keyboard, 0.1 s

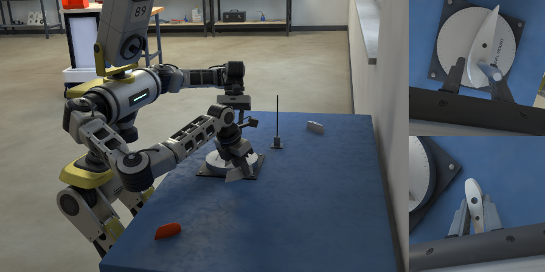R 84 617 1310, 29 93 23, 62 0 -78, 20. L 68 569 1527, -8 92 -39, -98 0 21, 37. Base. Camera 681, -2 36 93, 100 5 0

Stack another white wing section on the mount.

R> x20 L> z12
